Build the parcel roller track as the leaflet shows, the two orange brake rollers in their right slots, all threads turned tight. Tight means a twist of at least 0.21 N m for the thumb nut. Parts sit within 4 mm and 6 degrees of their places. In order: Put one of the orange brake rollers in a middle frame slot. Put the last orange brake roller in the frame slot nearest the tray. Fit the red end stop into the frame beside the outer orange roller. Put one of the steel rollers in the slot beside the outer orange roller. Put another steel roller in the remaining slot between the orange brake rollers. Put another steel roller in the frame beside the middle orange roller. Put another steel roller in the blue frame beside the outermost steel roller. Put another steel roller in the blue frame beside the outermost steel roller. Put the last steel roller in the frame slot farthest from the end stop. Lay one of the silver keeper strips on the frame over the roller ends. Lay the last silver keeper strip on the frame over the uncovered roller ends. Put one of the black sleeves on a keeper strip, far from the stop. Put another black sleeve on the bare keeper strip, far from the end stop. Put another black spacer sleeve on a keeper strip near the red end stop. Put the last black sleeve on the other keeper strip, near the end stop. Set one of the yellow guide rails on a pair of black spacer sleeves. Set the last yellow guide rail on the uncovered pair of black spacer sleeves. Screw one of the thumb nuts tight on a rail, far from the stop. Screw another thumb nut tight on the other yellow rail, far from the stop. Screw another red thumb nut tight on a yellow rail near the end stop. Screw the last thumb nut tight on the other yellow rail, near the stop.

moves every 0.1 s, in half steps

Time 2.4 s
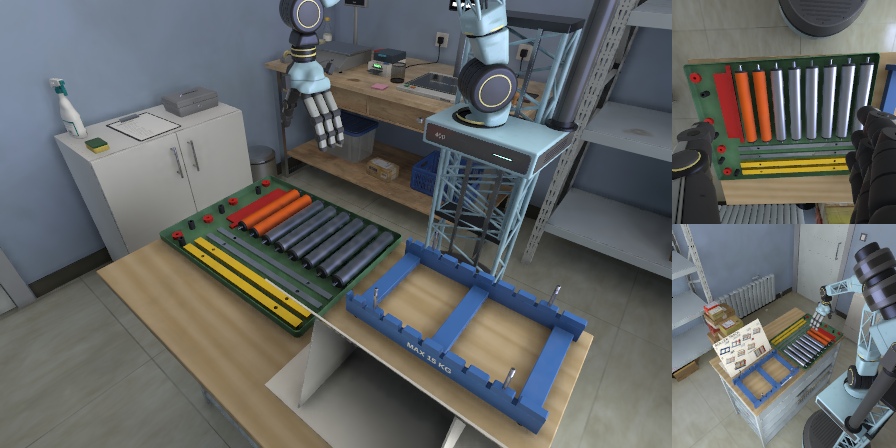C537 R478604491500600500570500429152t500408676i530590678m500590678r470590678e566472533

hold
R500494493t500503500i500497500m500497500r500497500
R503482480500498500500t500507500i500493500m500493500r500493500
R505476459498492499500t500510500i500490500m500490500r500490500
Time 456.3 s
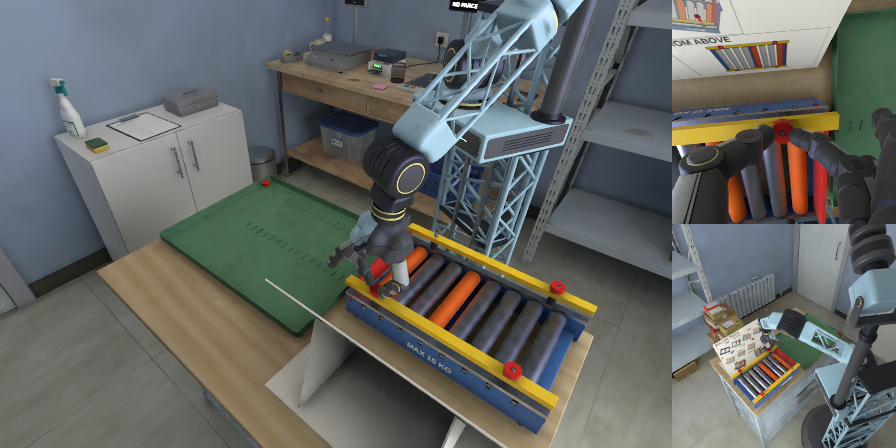C537 R519645391496600504434494574015t500478675i530604672m500516676r470604671e599505437

Ri500503498
Rt500502500r500501499
Rt500501500i500499500m500499500r500499500
Rt500499500m500501500
Ri500499501
Rt500499500
Rt500498500m500502500
Rt500497500m500504501
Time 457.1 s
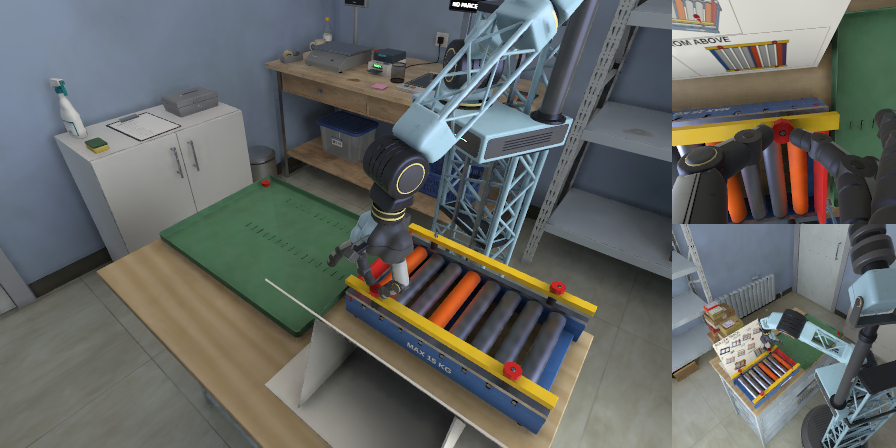C537 R519645391496600504434494575017t500476675i530606671m500516675r470606670e599505437

Rt500494500m500507501
Rt500494500m500508501
Rt500495500m500507501
R500500500500496500500t500498500i500501499m500502500r500501500
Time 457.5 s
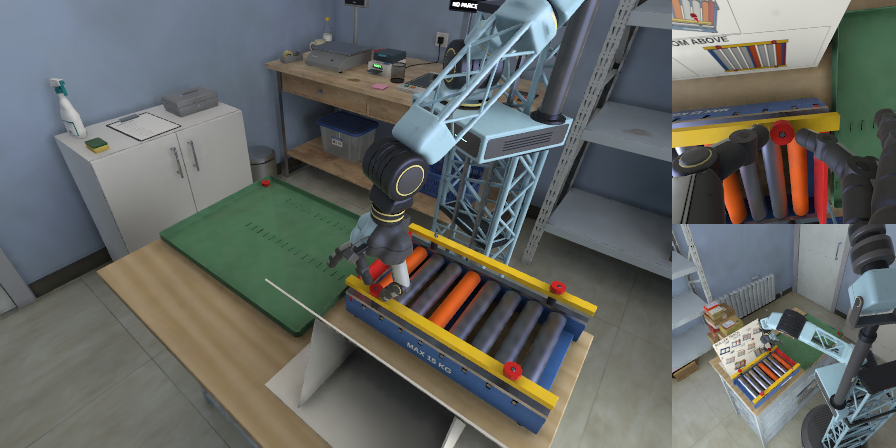C537 R518646391496600504434494575030t500471675i530605671m500524676r470606670e598506437

R500498500500464500500t500500501i500510494m500502501r500509495
R500496500500428500500i500514490r500514491e477474517
R500494502502412500500i500514490m500502502r500513491
R501496502502408500500i500505495m500502501r500510492
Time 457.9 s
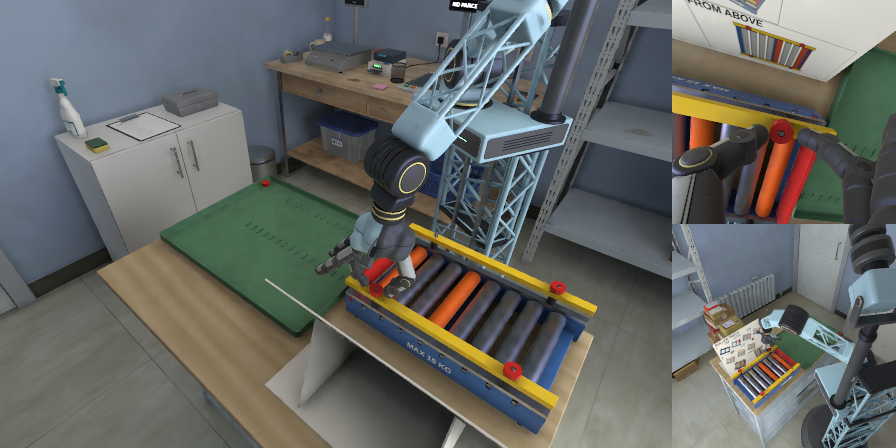C537 R518646391494600502408494539032t500470676i530617664m500526677r470618662e594501440

R500498500500408500500i500507494
R500492502500408500500r500504497
R500486502502406500500i500508493
R500488502502404500500i500505496e452470533
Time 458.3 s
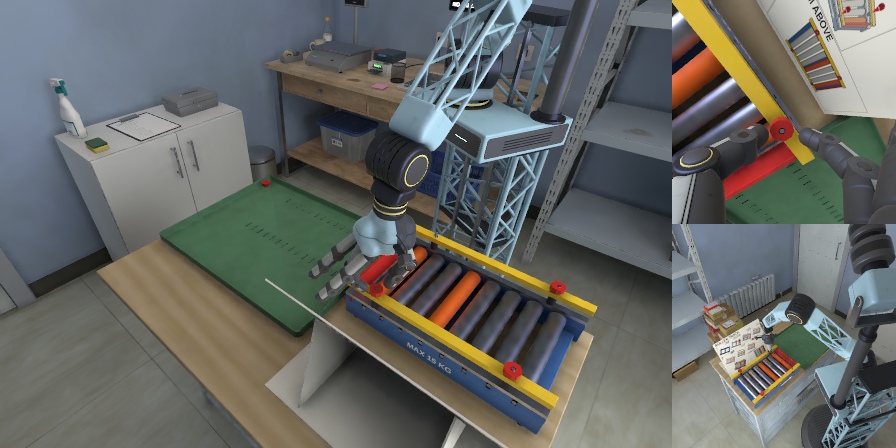C537 R519644391493600498405493469033t500471676i530622660m500527678r470624657e584493447

R500496502500404498500i500503497e447476530
R500500502500404498500
R500498502502406500500
R500500502502406500500
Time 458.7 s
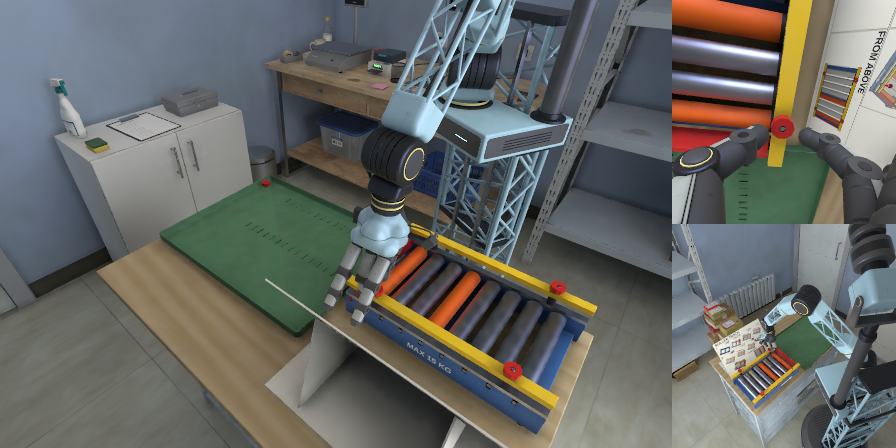C537 R518644391495600495443494418033t500471676i530624657m500527678r470625657e572489453

R500500500500402498500
R498500501500402498500
R498506501502402499500e443502523
R500514500502400500500
